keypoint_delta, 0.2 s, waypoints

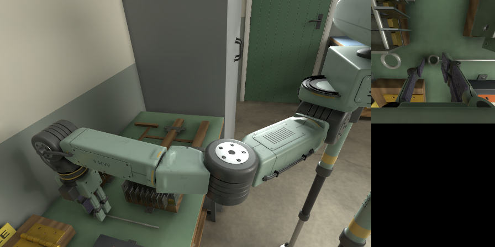R -296 480 343, 0 100 0, 96 0 -28, 40. Base. Camera 1356, -5 54 84, 100 9 0

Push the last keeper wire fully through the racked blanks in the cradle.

R500508500 B500500500
